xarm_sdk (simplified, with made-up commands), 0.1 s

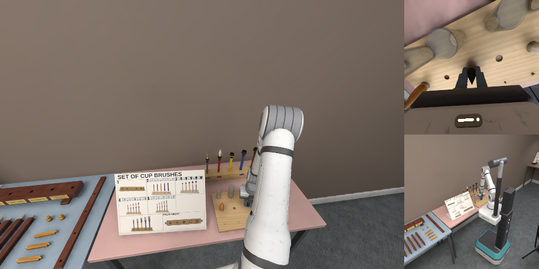R 426 -215 35, -1 0 -100, -37 -93 0, 18. Base. Camera 10 131 819, 81 -18 -56, -22 -98 0
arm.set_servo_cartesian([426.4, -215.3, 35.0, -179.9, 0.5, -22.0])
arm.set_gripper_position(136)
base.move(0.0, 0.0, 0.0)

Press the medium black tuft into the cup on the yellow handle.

arm.set_servo_cartesian([426.5, -215.2, 34.9, -179.9, 0.5, -22.0])
arm.set_gripper_position(0)
base.move(-0.2, 0.0, 0.0)
